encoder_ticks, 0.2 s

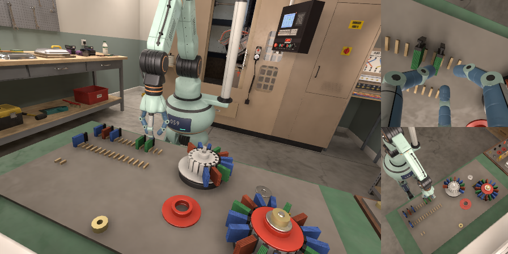R joints -5 20 118 0 34 -74, 401 35 888, -1 1 -100, 19 98 0, 32, tips 0 -24 147, 21 12 147, -21 12 147. Torso joints 253. Base. Camera 971 350 1208, -88 -26 -40, -33 94 11
1996,2275,3386,2043,2439,1206,32,0,-24,147,21,12,147,-21,12,147,253,0,0,2048

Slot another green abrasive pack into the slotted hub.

2012,2277,3391,2039,2427,1074,33,0,-24,147,21,12,147,-20,12,147,253,0,0,2048
